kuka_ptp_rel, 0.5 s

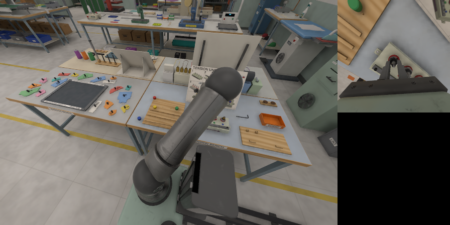R joints 130 45 30 98 151 -46 138, -130 -516 76, 0 0 -100, -70 -71 0, 19. Torso joints 508. Base. Camera -48 75 735, 16 -62 -77, -97 -25 0

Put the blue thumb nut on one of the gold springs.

PTP_REL {A1 0.37, A2 -1.25, A3 0.57, A4 -0.04, A5 0.81, A6 -1.22, A7 -0.52}
GRIP(19.0)
